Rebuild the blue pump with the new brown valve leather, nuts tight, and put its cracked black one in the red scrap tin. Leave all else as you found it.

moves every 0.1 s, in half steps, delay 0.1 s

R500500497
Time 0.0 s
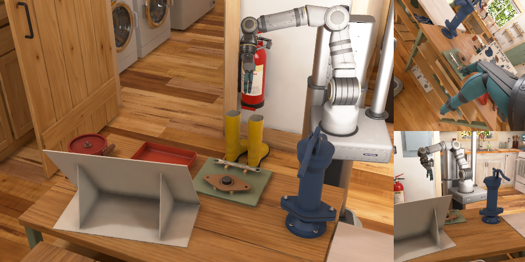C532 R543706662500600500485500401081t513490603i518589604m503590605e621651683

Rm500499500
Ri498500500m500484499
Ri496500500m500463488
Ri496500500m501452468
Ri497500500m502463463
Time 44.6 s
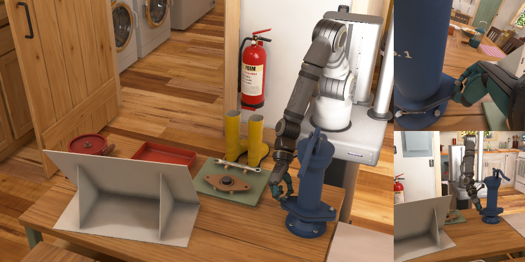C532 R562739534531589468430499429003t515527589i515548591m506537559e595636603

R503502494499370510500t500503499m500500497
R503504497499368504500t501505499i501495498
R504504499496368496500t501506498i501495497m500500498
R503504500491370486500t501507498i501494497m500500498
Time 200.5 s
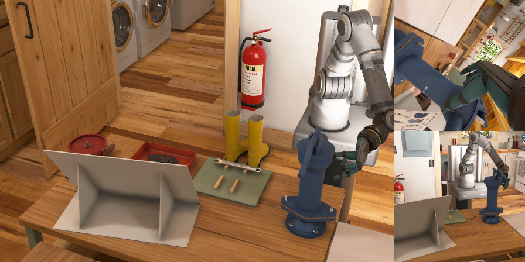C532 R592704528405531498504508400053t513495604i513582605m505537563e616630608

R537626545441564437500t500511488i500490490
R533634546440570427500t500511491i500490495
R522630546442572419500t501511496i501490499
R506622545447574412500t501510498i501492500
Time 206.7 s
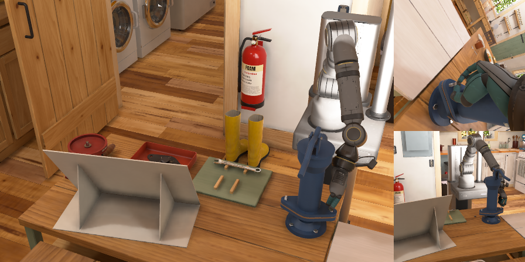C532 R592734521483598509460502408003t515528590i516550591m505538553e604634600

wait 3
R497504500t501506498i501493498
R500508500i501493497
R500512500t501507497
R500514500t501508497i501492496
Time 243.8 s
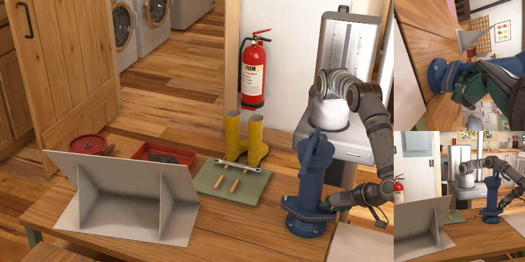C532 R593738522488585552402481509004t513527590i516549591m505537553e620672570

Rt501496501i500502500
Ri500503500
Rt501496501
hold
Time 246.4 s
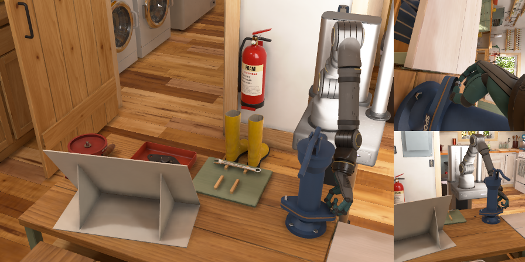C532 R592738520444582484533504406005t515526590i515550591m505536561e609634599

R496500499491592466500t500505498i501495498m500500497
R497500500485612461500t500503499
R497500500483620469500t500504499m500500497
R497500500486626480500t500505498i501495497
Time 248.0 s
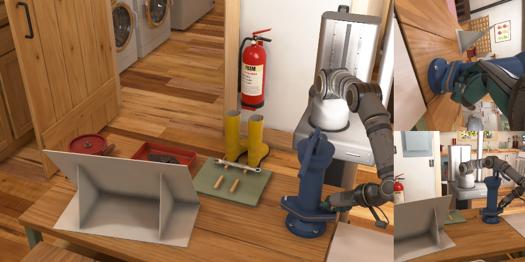C532 R593738522489585552402481509004t514527589i515550591m506538553e619672570

R497500500499490499500t500496501i500502500
R499500501490460493500t500496501i500502500
R499500501483430486500t500496501i500502500
R500500506480400478500t501496501
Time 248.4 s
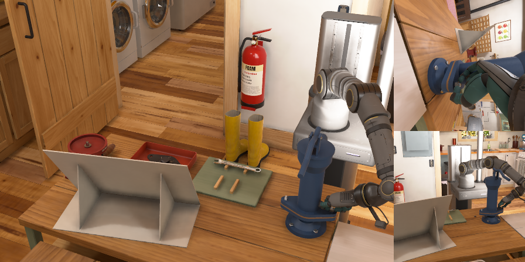C532 R593738522486586549401483501007t514525589i515551591m506538553e620665573

R500500506481378473500t501496501
R500498506488360475500e489364603
R503500506497350480500m500500501
R506500506507348493500t500502500i500501500m500499503
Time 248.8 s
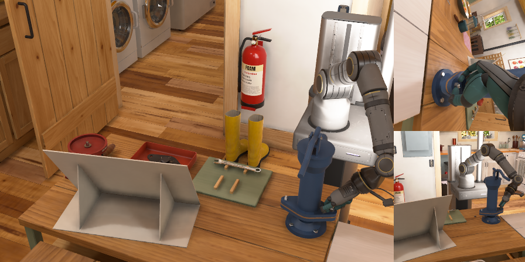C532 R592738521474592531413491452012t514521590i515552591m506538553e618648583

R506502506516348504500t500503500m500499504
R509504506520352517500i500502500m500500505
R507506507522358529500m500500505
R504506507519376535500t500500501i500496501m500500505
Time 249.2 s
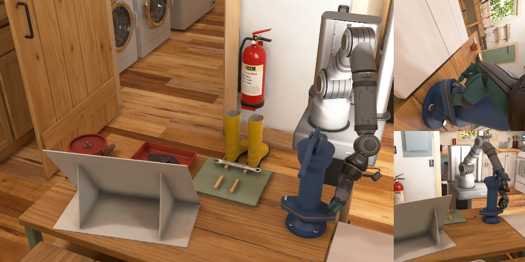C532 R592737520456590504483496402010t515523590i515554591m506537558e615636597

R500506506513408530500i500496501
R499504501507440521500t500499500
Rt500502499
R499502499500488503500t500505498i500497498m500500499
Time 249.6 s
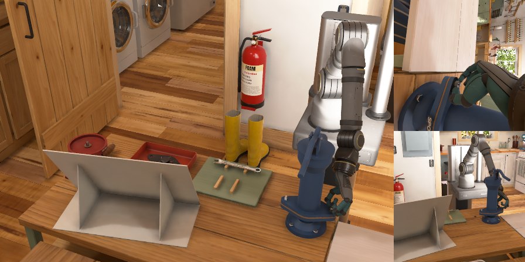C532 R592738520445583487528504404008t514523591i515551592m506536562e611634599

R497502500500500500500t501508497i501495497m500500497
R499502499498522490500t501508497i501494496e507504496
R499500499495554479500t501505499i501495498m500500497
R499498499491586469500t501505499i501494498m500500497
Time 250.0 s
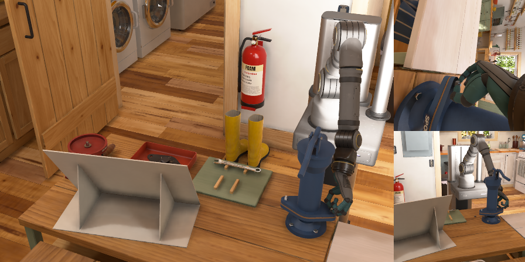C532 R592738520445582485532504405003t515527589i515550590m506537559e611634599

R497500500487608462500
R497500500484620468500t500506498i501493497m500500497
R496500501484626476500t500507498
R499500501489630489500m500500498
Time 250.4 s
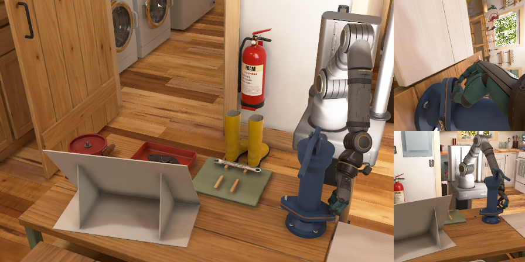C532 R592738520457590504484497401003t515527590i515549591m506537556e616636596

R500502503493632496500t501508497m500500498
R500502503499632504500
R501502501503630514500
R501502501512628522500m500501499
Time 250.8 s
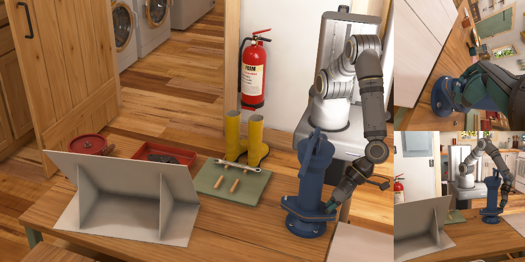C532 R592738521471593523426493433004t514526591i515548591m506537554e619643588

R500502500519622527500
R499502499522610524500
R500502500517578517500
R499502501513546510500t502506498i501496498
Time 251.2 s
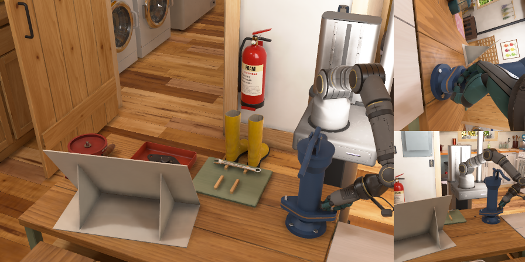C532 R593738522484587547401484496004t513527590i515548591m506538553e620667572

R499502501507522504500t501501499i500499499
Rt500498501i500500499
R496500501501506501500t500497501i500501500
R497500500501504501500t501496501i500502500
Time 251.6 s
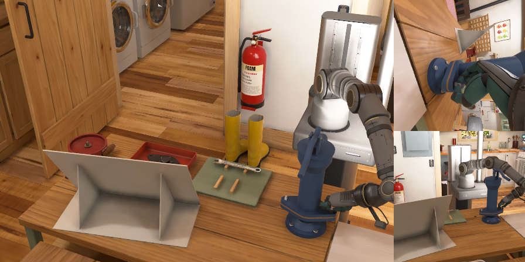C532 R593738522489585552402481510004t513527590i515550591m506538553e620673570

Rt501496501i500503500
R499500501t501495501
hold
Rt501496501
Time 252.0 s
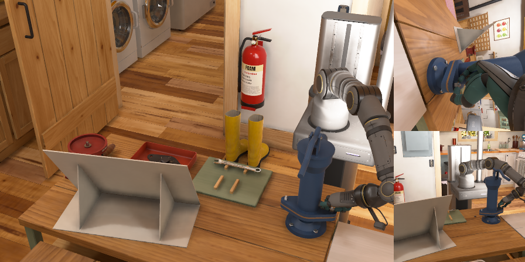C532 R593738522489584553402481511008t513524590i515552591m506538553e620674570

Rt501496501
hold
R499500501499492499500
R499500501491464492500
R500500503484434485500t501499501
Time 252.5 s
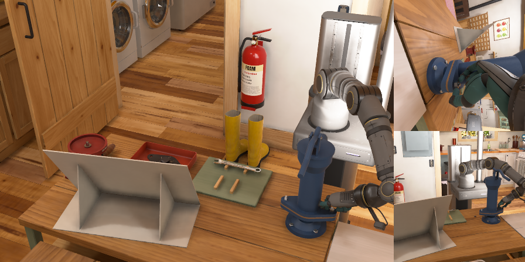C532 R593738522489584552402481510012t513521590i515553591m506538553e620673570

R499500504479404479500
R500500506480382475500e500348595
R501500504487364473500
R503500506495352479500t500500501
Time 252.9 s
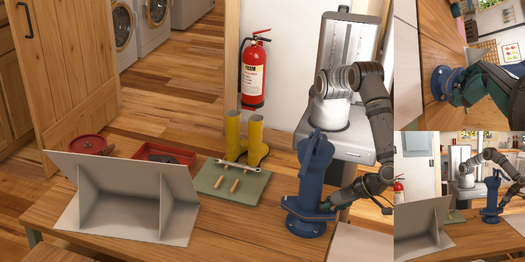C532 R592738521478590538405488472012t514521590i515553591m506538553e620654579

R506502506506348489500t500503500i499502500m500499504
R506502506513346501500m500499506
R507504507519350515500t501503499m500499506
R506506508523356528500m500500505e468470541
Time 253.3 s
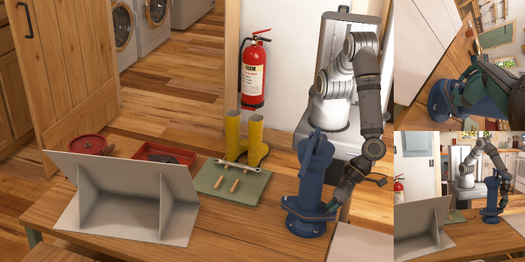C532 R592737520463592514451494413011t514522591i515554591m506537556e617639593

R506508508522372535500t501500500i500496500m500500504e452480529
R503506506515402531500i501495500
R499504501506434523500
Rt500502500i500499500
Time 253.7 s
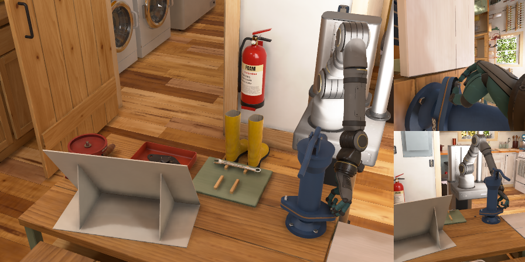C532 R592738520447584491519502402008t515523590i515552591m506536562e612635598

R499502499501486504500t500505499i500498499m500500499
R499502499500500500500t500508497i501495497m500500497
R499500499500516494500t501510496i502492496
R499500499497548483500m500500497
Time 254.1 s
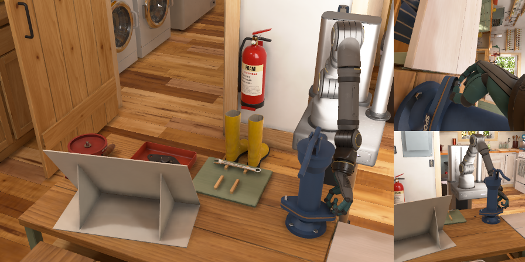C532 R592738520445582484533504406004t515527590i515550591m506536561e609634599

R497500500493580470500t501508497i501492496m500500497
R497502500487604462500i501491496
R497500500483618463500m500500497
R497500500483624475500
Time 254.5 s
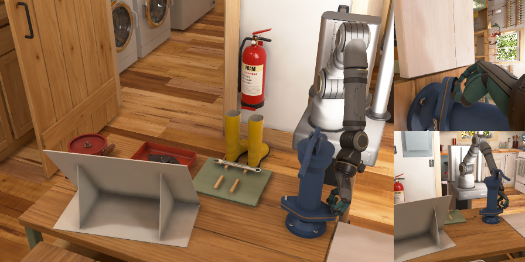C532 R592738521452588498503500400003t515528589i515550591m506536557e614635597

R497500500487630487500
R499502501493632496500t501509496m500500498
R500502503497632503500
R501502501503630511500
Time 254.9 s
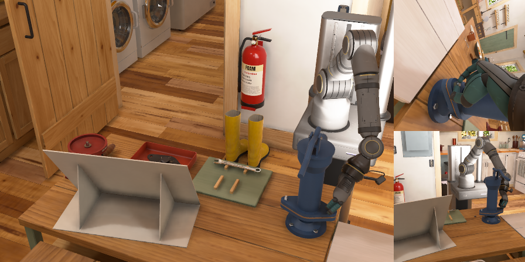C532 R592738521468593520434494425003t515527590i516548591m506536554e618642589

R501502501510628521500m500501499
R500502500517624525500
R499502499522614527500
R499502499519586518500
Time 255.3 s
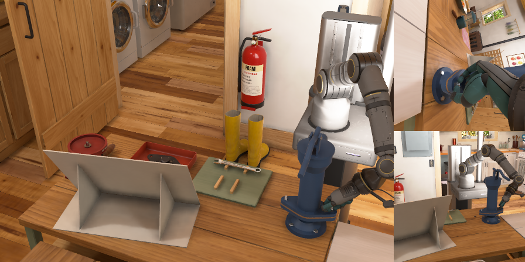C532 R592738522478590538404488473004t514527590i516548591m506537553e620655579

R499502501513552510500t502507497i501494496
R497502503507526504500t501502499i500498499
R497500503503512503500t500499500i500501500
R497500503503508503500t500498500
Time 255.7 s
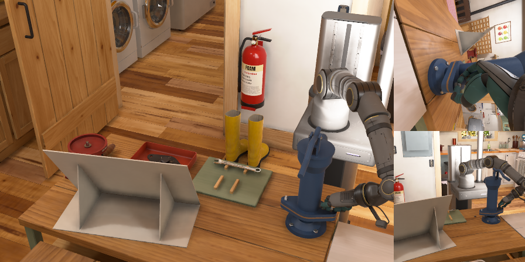C532 R593738522488585551402482508004t513527590i515549592m506537553e619671571

R499500501500500500500t500497501i500502500
R499500501494474494500t500497501i500503500
R500500503487442487500t501496501i500503500
R501500504480410480500t501496501
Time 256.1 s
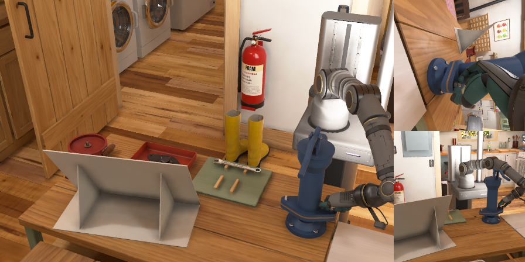C532 R593738522488585552402481508006t513525589i515551592m506537553e619672571

R501500504480386475500t501496501e501346591
R501500504484366473500
R503500506494354477500t500498501
R504500507504348487500t500501500i499502500m500499503
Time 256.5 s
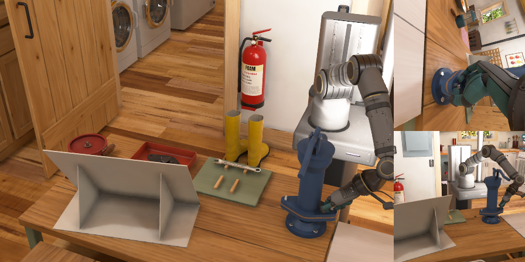C532 R592738521473592530414491450012t514521590i515553592m506537553e618645586

R504502507513348498500t500502500
R507502507519350513500t500503500m500499505
R507504507523356525500m500500505
R507506507522366535500t501502500i501497500m499500506
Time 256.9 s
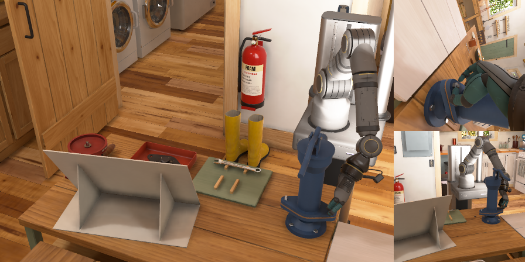C532 R592737520460591509466495406010t514523590i515554592m506536556e616637595

R503506506516394532500t501505500i501495500
R500506503510426524500
Ri500496500
Rt500499499i500499499
